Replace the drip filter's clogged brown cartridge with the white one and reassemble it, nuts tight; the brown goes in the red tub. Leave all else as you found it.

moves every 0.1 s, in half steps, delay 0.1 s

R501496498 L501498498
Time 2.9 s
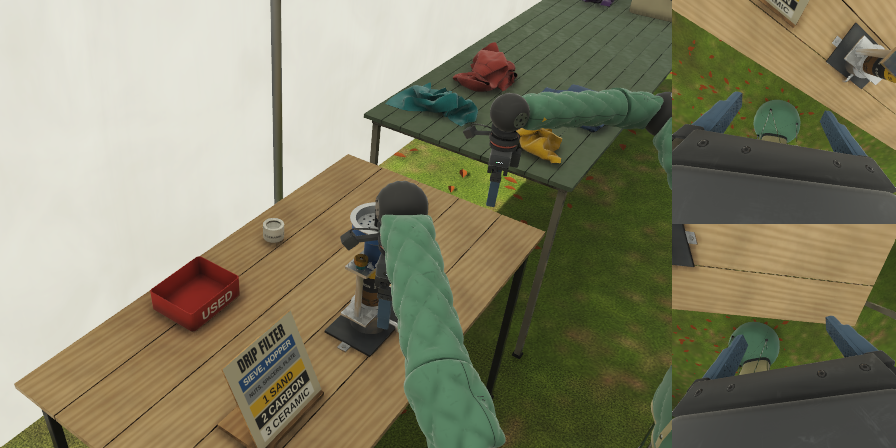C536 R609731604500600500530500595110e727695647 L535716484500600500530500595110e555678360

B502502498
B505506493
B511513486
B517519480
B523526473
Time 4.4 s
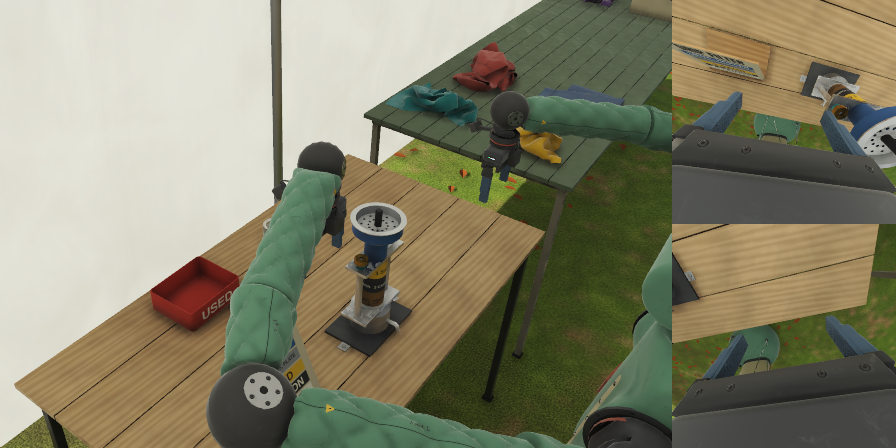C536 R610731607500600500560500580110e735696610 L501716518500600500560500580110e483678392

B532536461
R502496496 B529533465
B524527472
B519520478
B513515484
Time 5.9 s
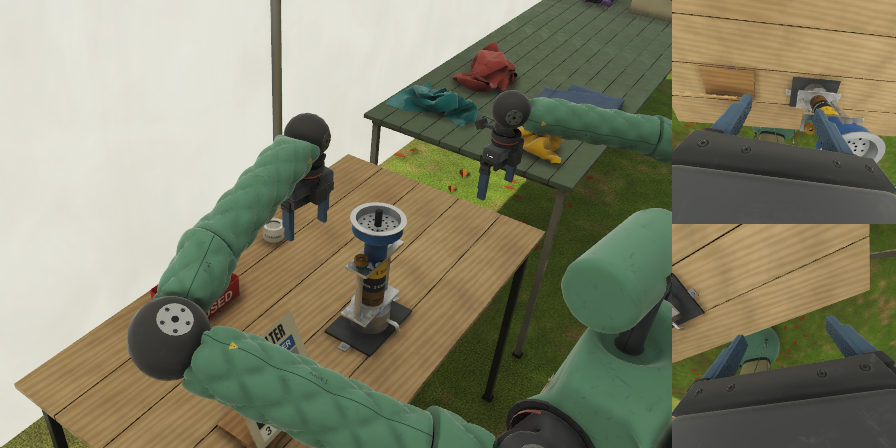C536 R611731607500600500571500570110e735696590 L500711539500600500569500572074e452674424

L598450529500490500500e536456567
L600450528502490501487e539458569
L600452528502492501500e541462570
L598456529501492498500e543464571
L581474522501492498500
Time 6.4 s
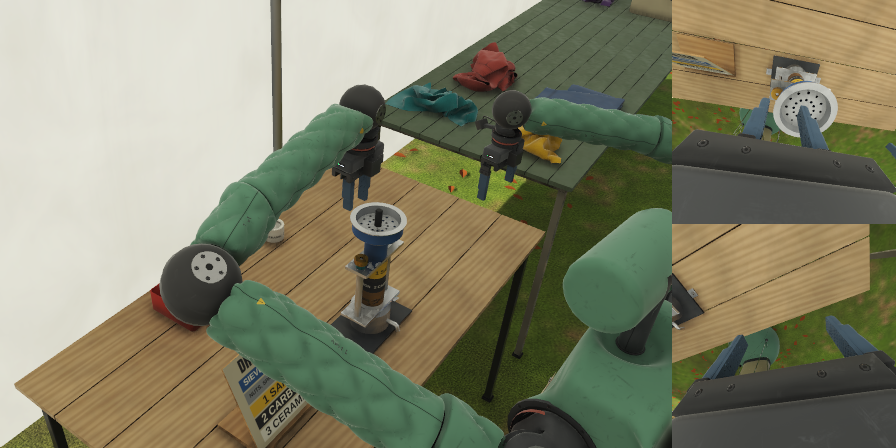C536 R611731607500600500571500570110e735695590 L523700546499600500563500577040e460664436

L557502515500494500500
L530522506500496500500
L511526501
L502520496
L500512496
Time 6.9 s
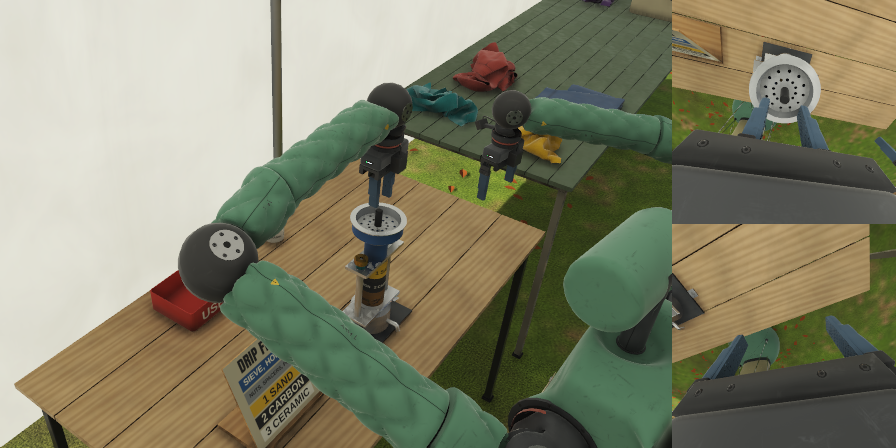C536 R611731607500600500571500570110e734695591 L533703550500600500560501580040e465662444

hold
hold
hold
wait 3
L500496496
L501494494
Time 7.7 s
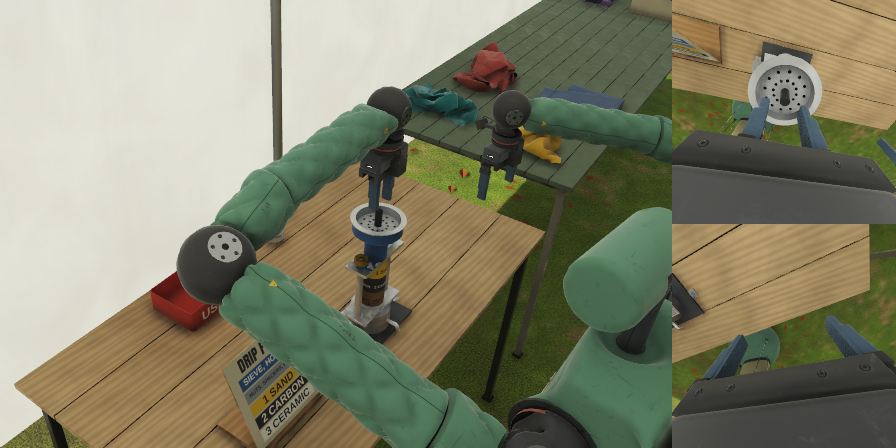C536 R611731607500600500571500570110e735695590 L533704550500600500560500580040e465662444

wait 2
L499498497
hold
L499504497
L500518500
L499532502
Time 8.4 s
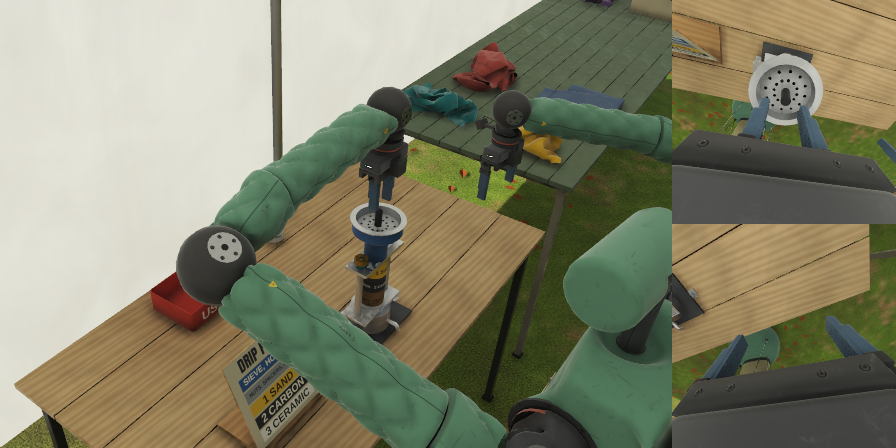C536 R611731607500600500571500570110e735695590 L533705549500600500560500580040e465662444

L500538500e496520513
L499536497e496518509
L500526496
L499516497
L501508498
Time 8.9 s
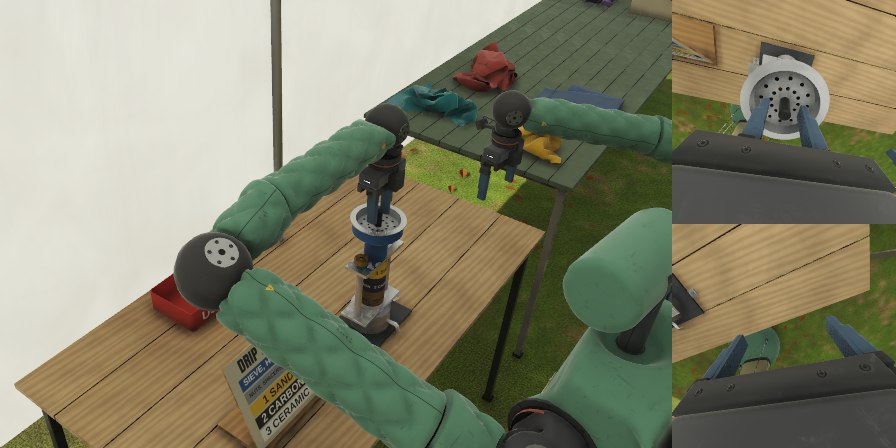C536 R611731607500600500571500570110e735695590 L533714550500600500560500580040e463666445

hold
L502500496
L500498496500500500460
hold
hold
hold
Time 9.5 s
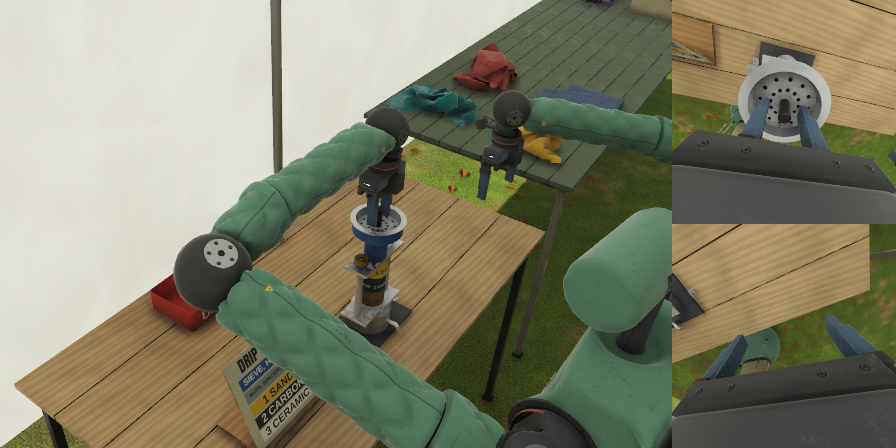C536 R611731607500600500571500570110e735695590 L533715550500600500560501580021e463667445

hold
hold
R500496496500500500492 L501496498
R485488486 L501480498
R462480472500498500483 L499460497
R439470456500496500500 L494436495
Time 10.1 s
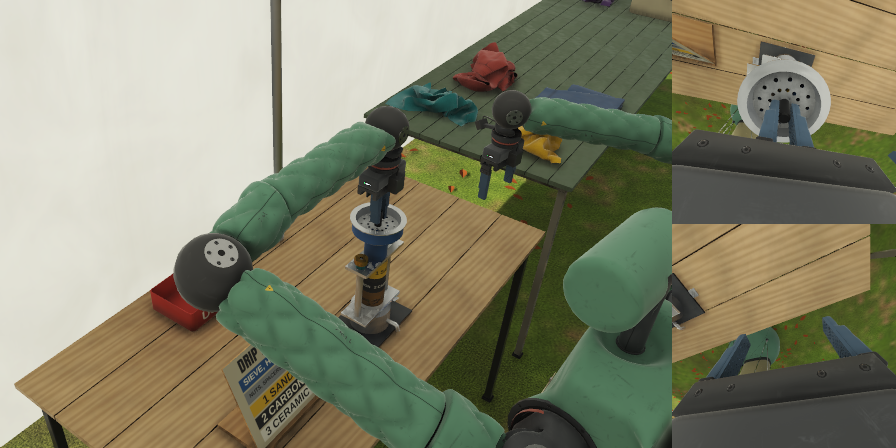C536 R609730606500600499571500571092e731692592 L533712550500600499560501580015e463665445

R424462446500494500486e428432520 L487420494e511474496
R418458441502494501500e420424518 L470426488e504478487
R416456440502494501486e414426515 L448446483500502500500e494492477
R418460441500496500500e412436514 L427488477e476520468
R417460443500496500485e411438512 L411520476500502500500e466536461
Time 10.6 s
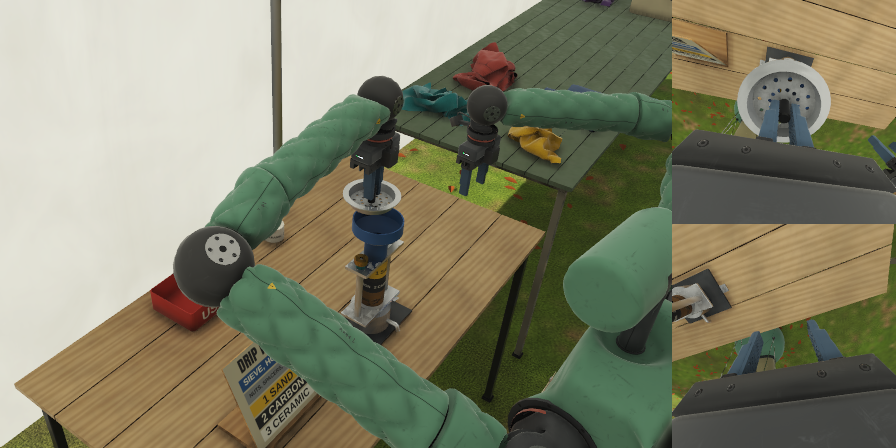C536 R589721592500600500567500574059e712674596 L525697548500600500561500579015e462662438

R419460442500494500500e411440507 L404542472500504500500e461546456
R419460442499494502486e409442504 L405548471e464548455
R419460442499494502500e406446500 L407548471502502501500e466548456
R420460440499496502496e403448497 L409550472502502501500e470548458
R417458438500496500500e398450494 L404552472e471550459
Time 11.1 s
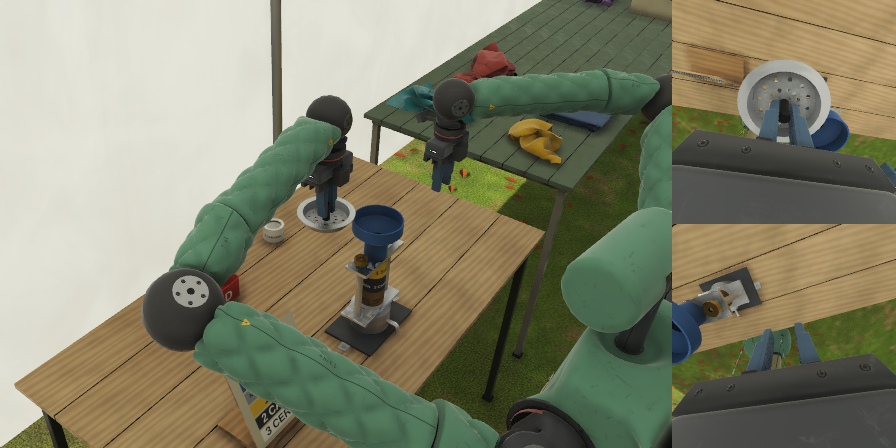C536 R567711578500600500564500577026e690658596 L500709542500600500563500578015e453672424

R418460441500494500500e399454492 L404552472500502500500e475548461
R417462443500494500500e398458489 L402552471500502500500
R420464445501494503500e404462486 L404550472500504500500
R438486454e422478490 L409548472
R459510466500496500500e438494498 L409550472
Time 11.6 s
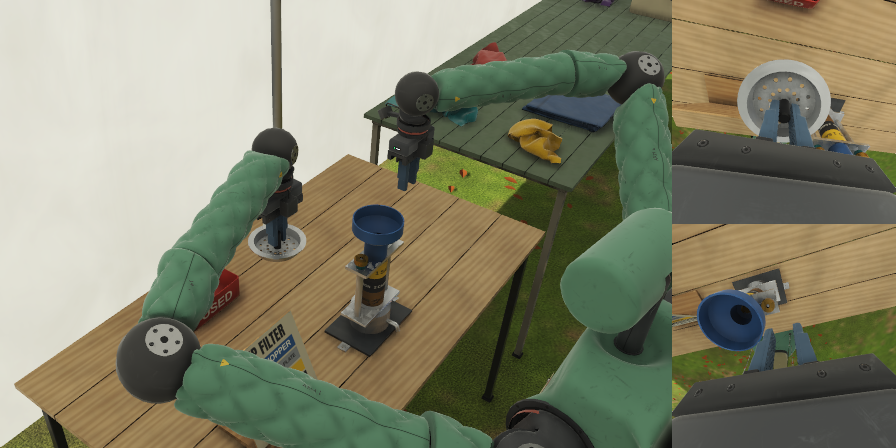C536 R547703565500600500560500580026e671648593 L477722536501600500564500577015e448681414

R481524484e460506505 L408550474499502502500
R492526494 L405550475
R500520500 L408550474502504501500
R503512499 L406552473
R503502499 L408550474500502500500
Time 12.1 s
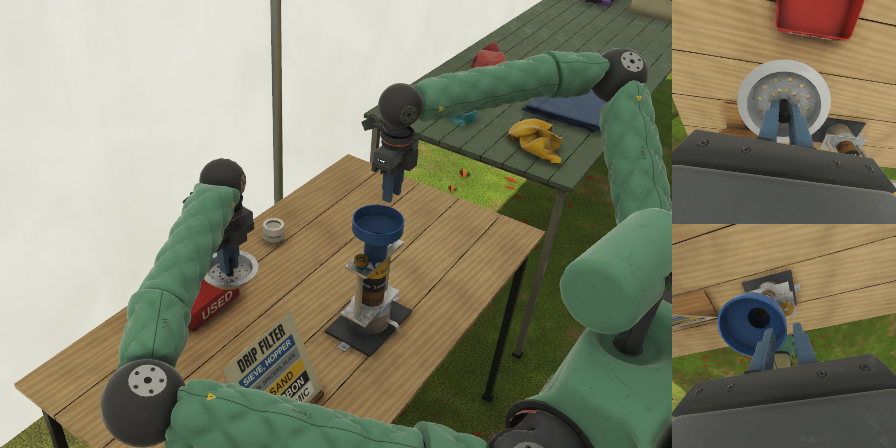C536 R541708561501600500559500581026e663647593 L452736529500600500566500575015e444691403

L406550473499502502500e494530490
L410554475e495528493
L411558476501502503500
L419568478500502500500
R503498499 L431576481500504500500
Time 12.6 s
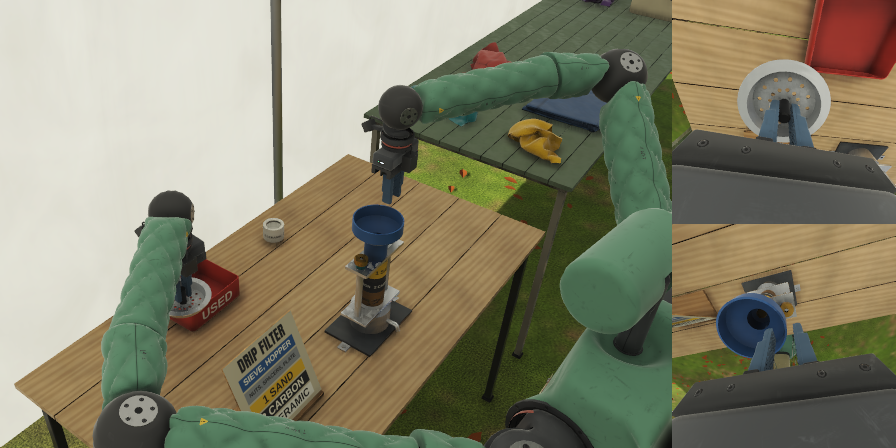C536 R541708561500600500559500581026e663647593 L425753522500600500568500574015e442701396

L443588485
L455596487e496542513
L473596491501502503500
L487588496
L496566498500502500500
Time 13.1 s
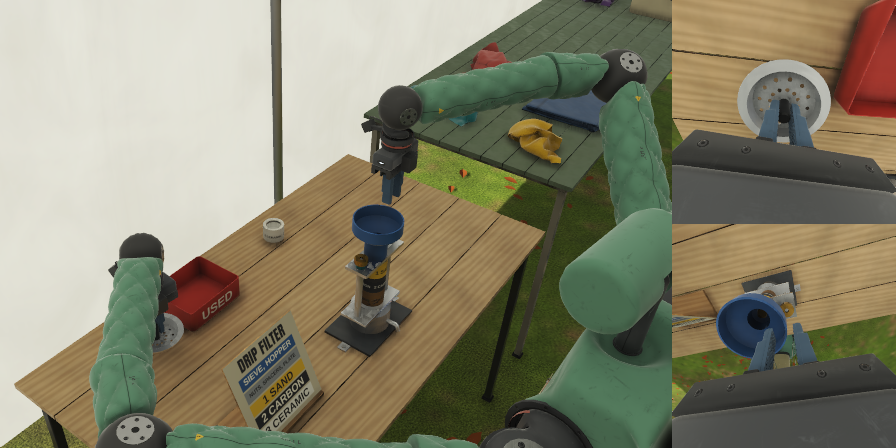C536 R541709561501600500559500581026e663647593 L413775519500600500569500572015e441709396

L499544497
L503522499
L503508499
L504500502
L502498501
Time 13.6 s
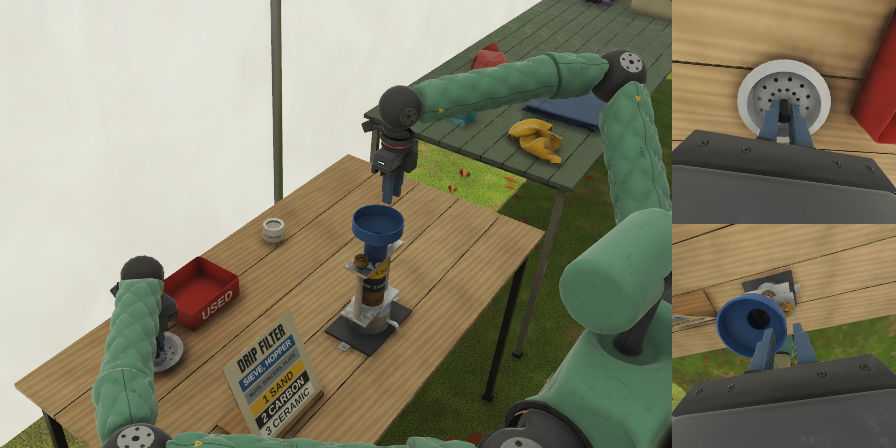C536 R541708561501600500559500581026e663647593 L412787519500600500570500572015e441715396

L503498499
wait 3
R504496500
hold
R505496498
hold
hold
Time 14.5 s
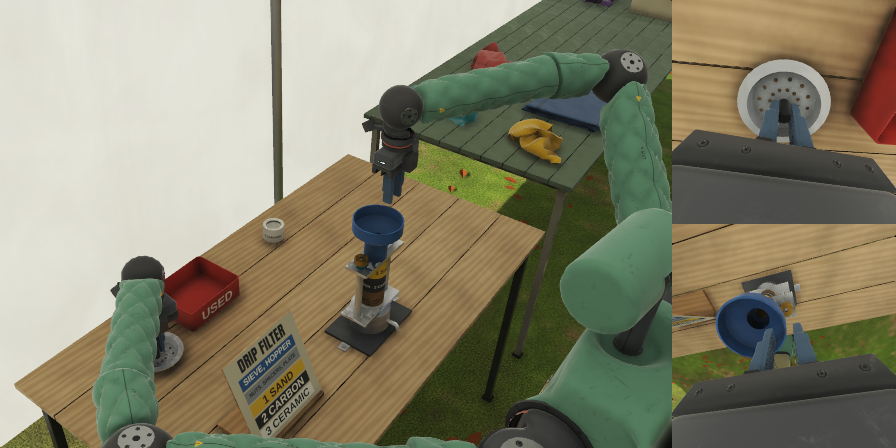C536 R541708561500600500559500581026e664647593 L412787519500600500570500572015e441715396

hold
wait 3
R504514500 L503498499500500500525
R504532500
R504542500e487518512
R504540502e487514509 L502496501
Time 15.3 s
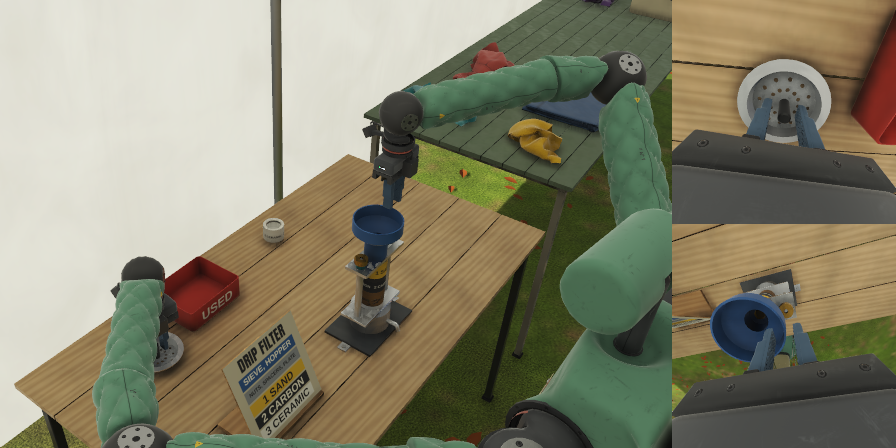C536 R541714561501600500559500581026e663649594 L412787519500600500570500572040e441715396

R504528500
R503518499 L503492499
R503510499 L503474499
R503506499500500500474 L504454500
L508436502
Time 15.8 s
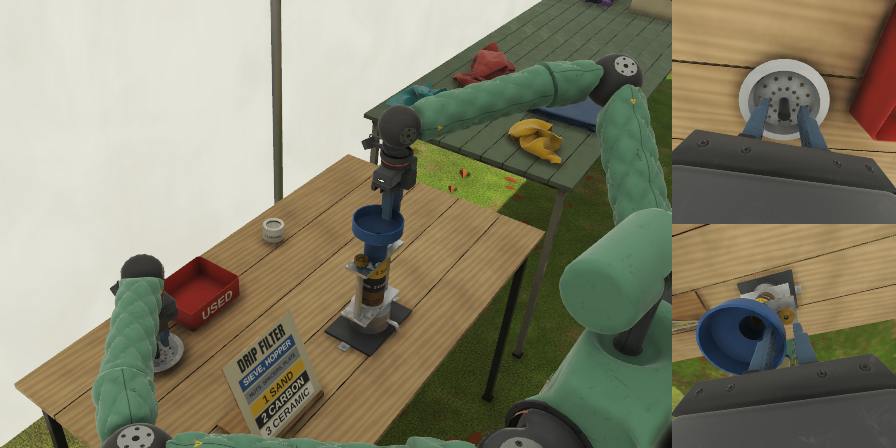C536 R541719561501600500559500581018e663651595 L412783519500600500570500572040e441713396

L516428504500502500500
L541426507500504500500e502474514
L570430512500506500500e503470513
L593436515500506500500
L601444517500506500503
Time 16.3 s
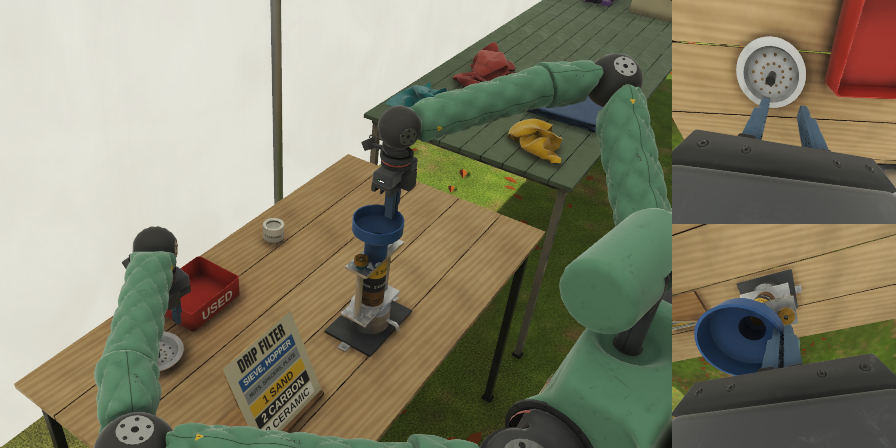C536 R542720561501600500559500581003e663651595 L423768521500600500572500569040e441707395

L606448517500506500500
R502494501 L603448518498506499500
R502476501501504503500 L605446519500506500500e505476536
R503456499501510503500 L606448520500506500500e505472534
R504442500500522500500 L604448516501506498500e505476534
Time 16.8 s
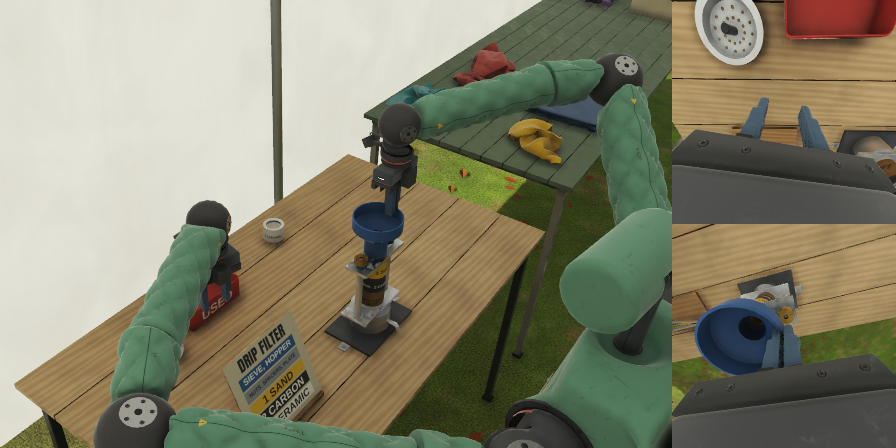C536 R541717561500600500561500580003e663650595 L450754525499600500576500565043e442700398

R506438501500532500500 L602448515499506497500e506478541
R507438504500538500500 L604448516498506499500e507478548
R511438505499540502500 L606448520500506500500e510472552
R517440511499540502500 L607448518500506500500
R526448515500538500500 L604448516500506500500
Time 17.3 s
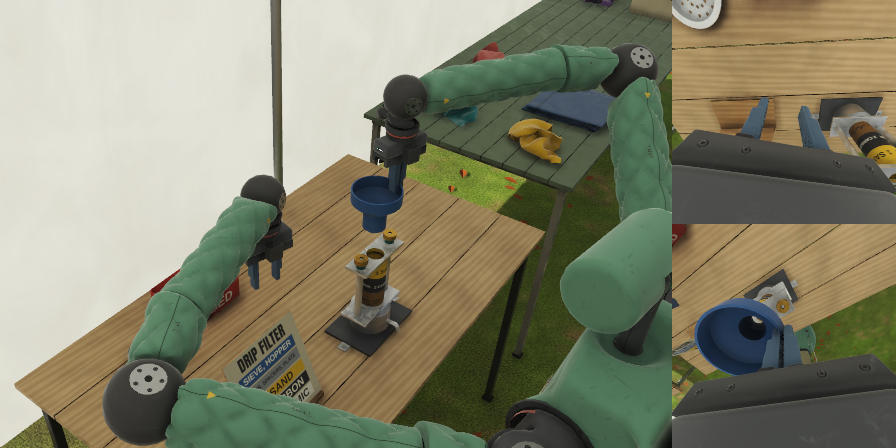C536 R544700562500600500584500555003e668642589 L479740530500600500579500561043e445690409

R536472522500538500500e526492493 L604448516501506498500
R541498529500538500500e534502499 L603448518501506498500
R543518530500538500500e536512504 L605448519498506499500
R541528529500538500500e530516506 L603448518498506499500
R537536525500538500500e527516509 L604448516500506500500
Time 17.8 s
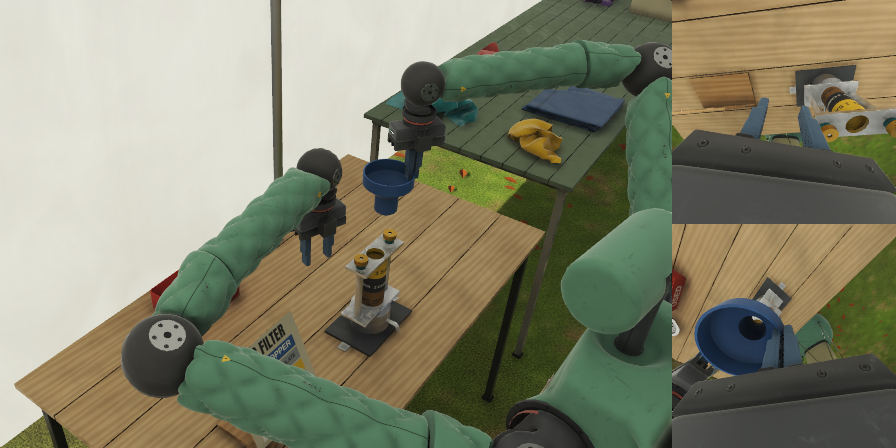C536 R553700570500600500597500523003e679642588 L506727535500600500583500556043e450681423

R534540521500538500500e524518510 L600452514501506498500
R531544518502538501500e518516509 L581474512501506498500
R527546518502538501500e514520512 L557500506
R522548513500538500500e508540524 L530520502500502500500
R519552512500538500500e505548530 L512528499
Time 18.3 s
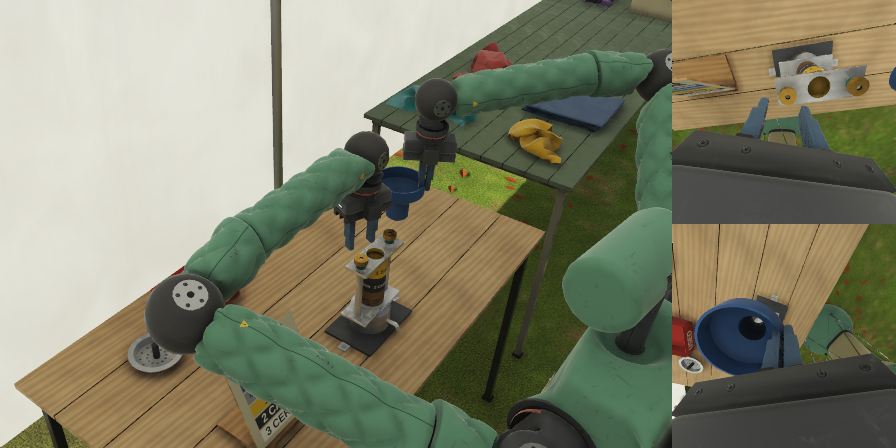C536 R561713575500600500599500488003e686647591 L525723538500600500585500553043e454676434

R517552511500538500500 L503522499
R516552508500538500500e502540523 L502510496
R515552505500538500500e502550528 L503502495
R515556505500538500500
R511554505502538501500e495536520
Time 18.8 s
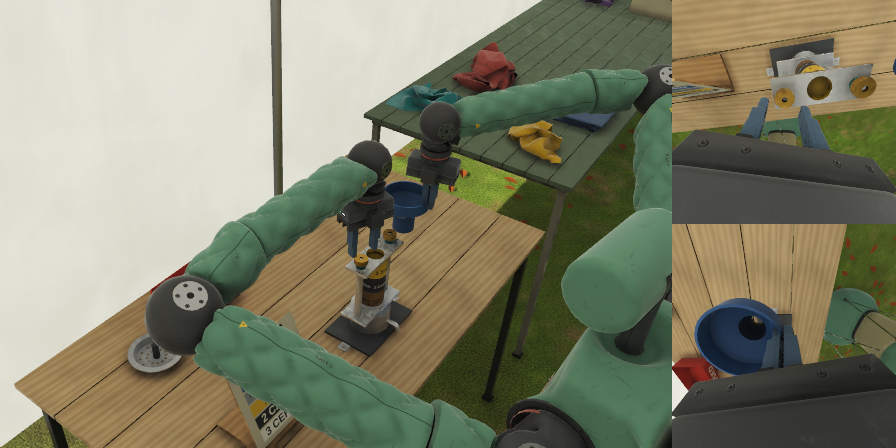C536 R565726578500600500591500458003e689656595 L525727538500600500585500553043e454677434

R509554504502538501500e495546524 L499498497
R507556504500538500500e493546523
R507556504499538502500e492532516
R506556501502538501500e490528515
R507556499502538501500e489546521
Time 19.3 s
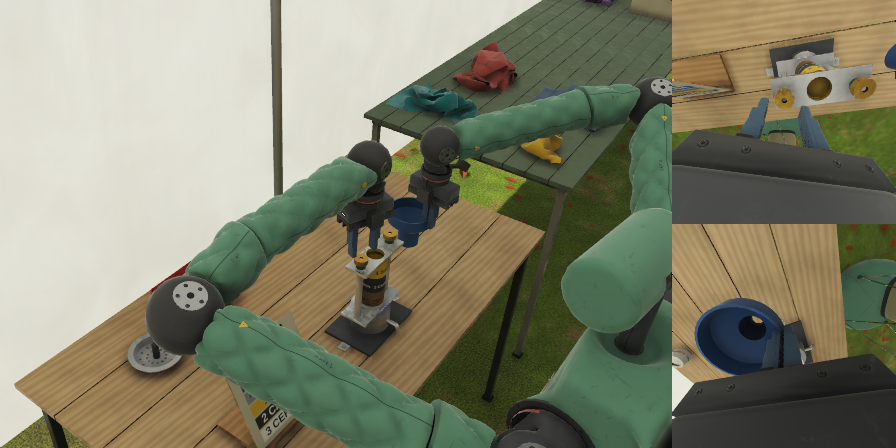C536 R567742580500600500571500429003e690665599 L525727538500600500585500553043e454678434

R504556500500538500500e488544521
R504556502500538500500
R503554499500538500500
R502556496502538501500e485536517
R501556498502538501500e485552521
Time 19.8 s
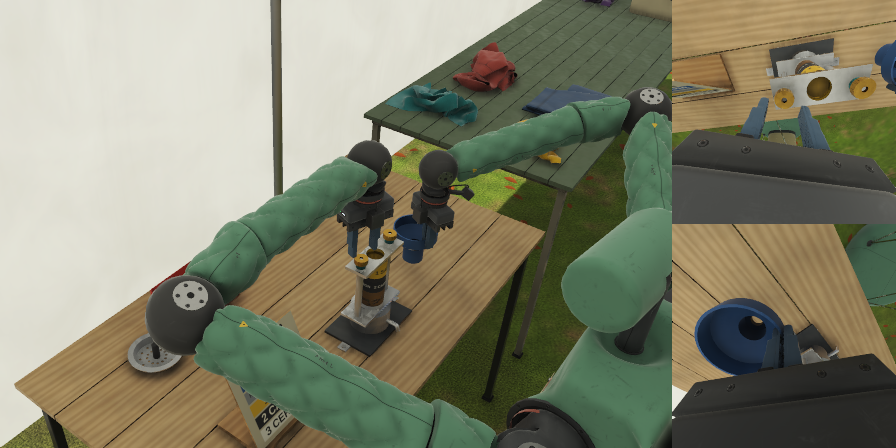C536 R568758580501600500542500409003e689673603 L525727538500600500585500553043e454677434

R501554498500536500500e482544518
R501544498500524500500e483526512
R501532498e483514507
R499518497
R501510498
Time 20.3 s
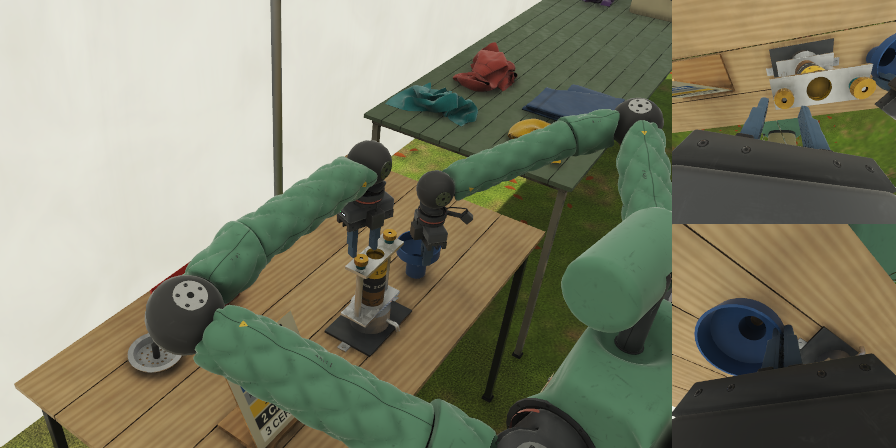C536 R569770581501600500522500402003e688682606 L525727538500600500585500553043e454677434

hold
hold
hold
R499498497
hold
hold
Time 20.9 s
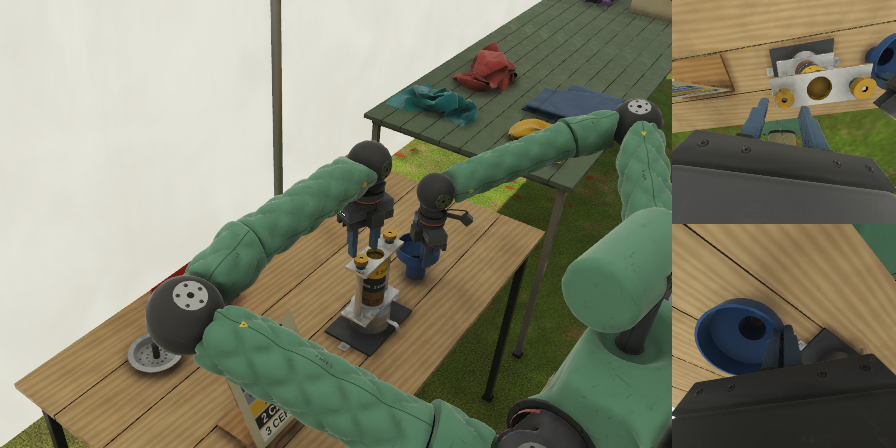C536 R569771581500600501522500403003e687682606 L525727538500600500585500553043e454677434

hold
hold
R501498498500500500523 L498516499
L497534501
L497540501
L498528499
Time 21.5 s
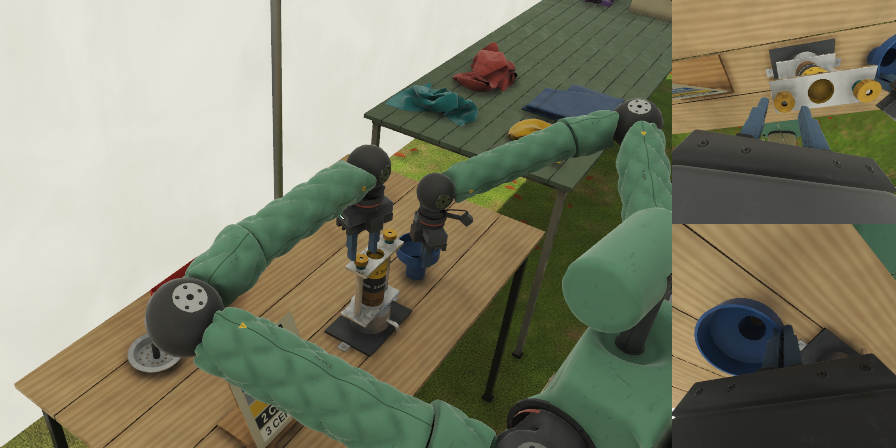C536 R569771581500600501522501402004e687682606 L525731538500600500585500553043e453680435

L501516498
L502508496
hold
L499500497
L499498497500500500460
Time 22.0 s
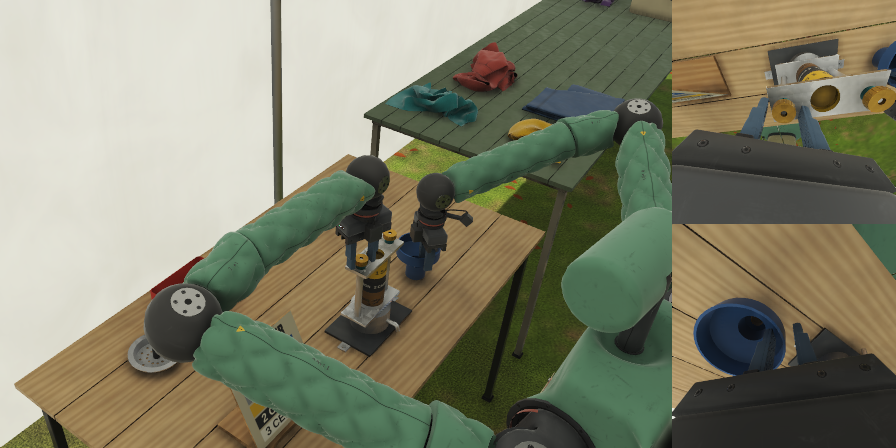C536 R569771581501600501522500402026e687682606 L525736538500600500585500553043e453682435

L499498497500500500460
L499498497500500500460
L501498498500500500470e499502502
L499496497500494500500e501498503
L499498497500454500500e504490502
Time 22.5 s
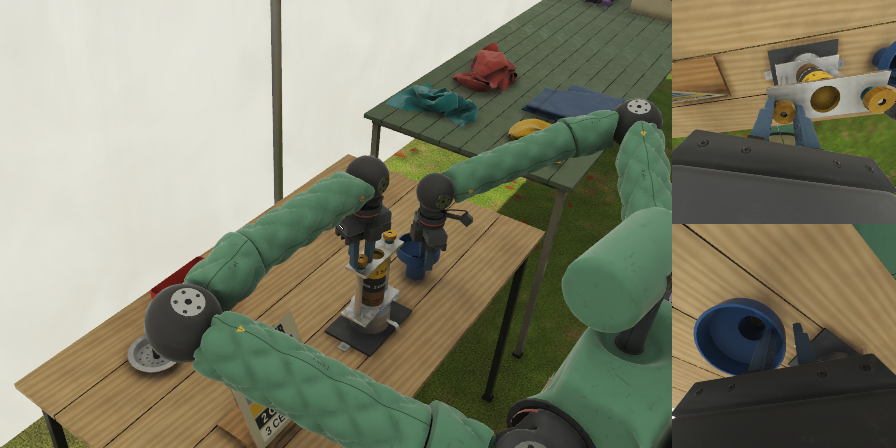C536 R569771581501600501522500402026e687682606 L525736538500600500585500553027e453682435

L499498497502412501500
L499498497502388501500e509474500
L499498497500386500500
L499498497500384500500e513466500
L499498497499390502500
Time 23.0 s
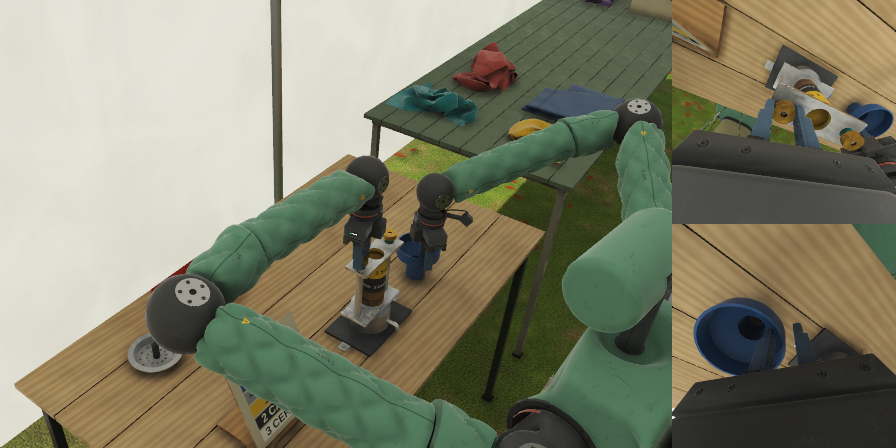C536 R569771581501600501522500403026e687682606 L525736538500600500530500596027e454676434

L499498497499432502500
L499498497499472502500
hold
hold
hold
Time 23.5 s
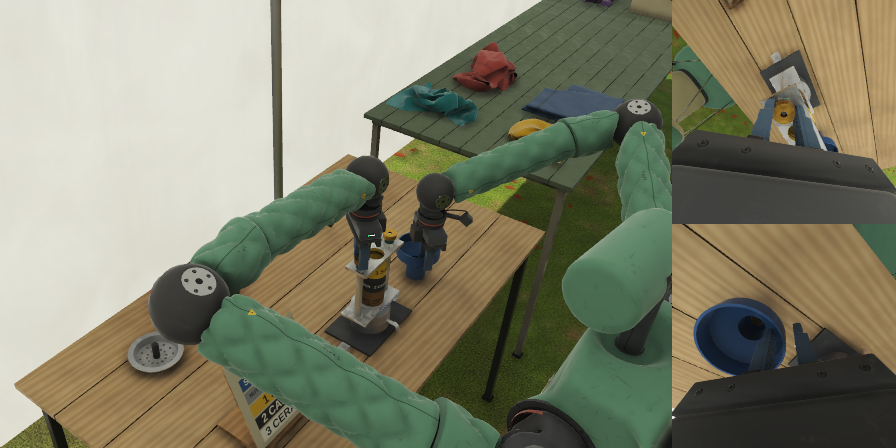C536 R569771581501600501522500402026e687682606 L525736538500600500477500597027e456670433

hold
R498496495
hold
hold
R499498497
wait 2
R501478498 L499498497500502500511
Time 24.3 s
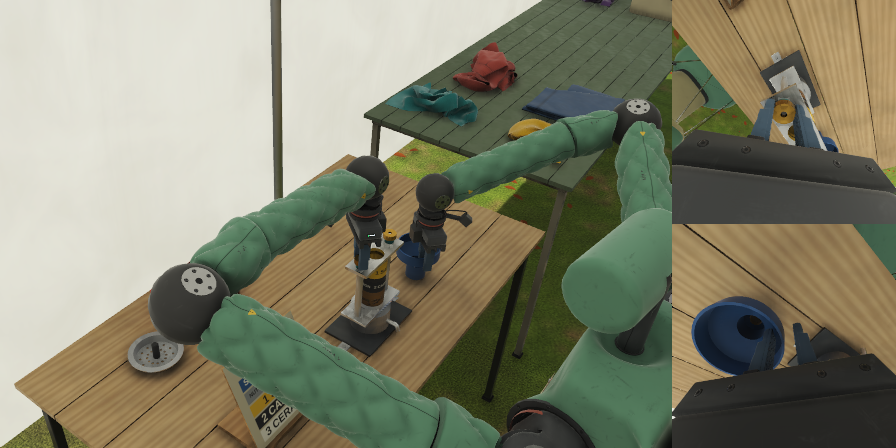C536 R568771580501600501522500402026e687682606 L525736538500600500477500597027e456670433

R501458498500500500503
R501440498500496500500e503482495
R501430498500490500511e502476492
R503416499500484500500e507476490
R505402503500478500507e512480490 L504496500
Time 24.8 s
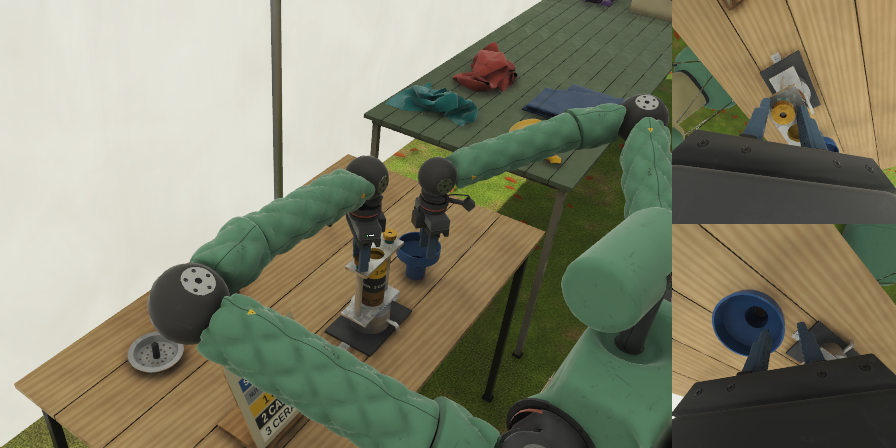C536 R568758580500600500527500404037e689678605 L524736538500600500478500598038e456670433

R506394505500476500500e513476488 L518496513
R508394506500476500500e513474488 L530496530
R509406504500478500500e507478490 L519498543
R507424504500482500500 L495496551
R503446504501486498500 L464496540
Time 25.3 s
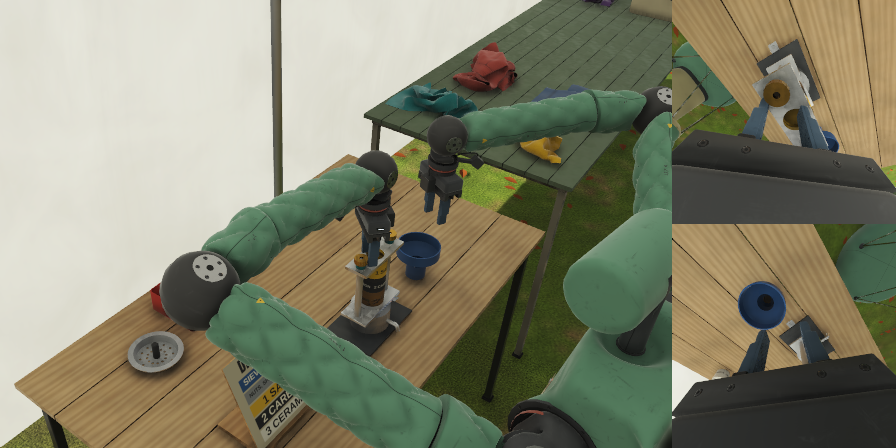C536 R571731582500600500547501412044e695671601 L529736546501600499478501597039e460670442

R497466501501492498500 L446498513502500501500
R496478494 L440498486
R501484494 L452498467
R504490496 L479496456e489500468
L508496448e493498474
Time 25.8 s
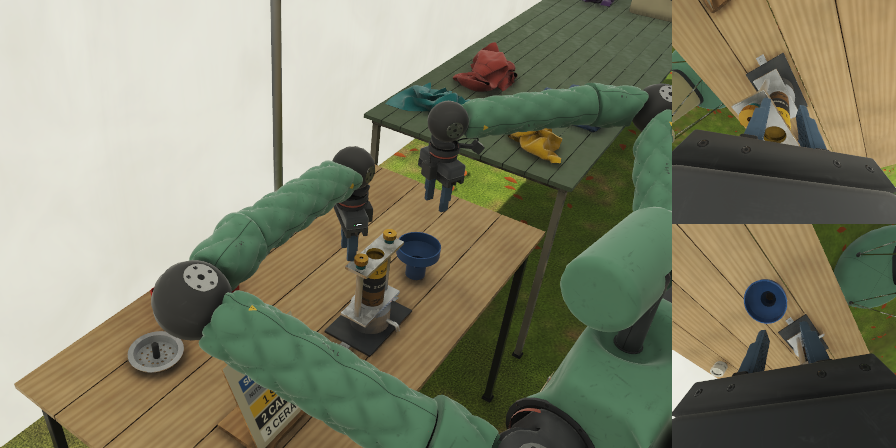C536 R570726583500600501550500414044e696670600 L518736545500600500477500597038e456672434

L532496462e500498496
L548496484
L556496508
L549496527
L524496541
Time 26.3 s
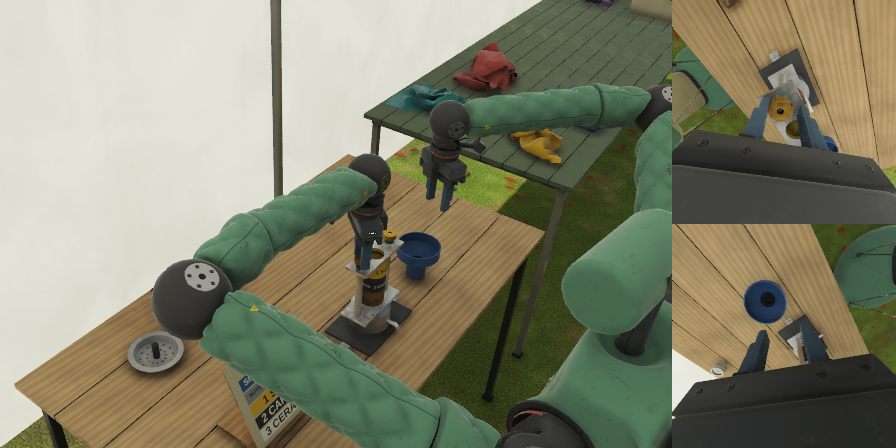C536 R571726583500600501550500414044e696670600 L528736541500600499478501598041e458669437

L496496552
L463496538
L450498511
L443498485e486510475
L452498467
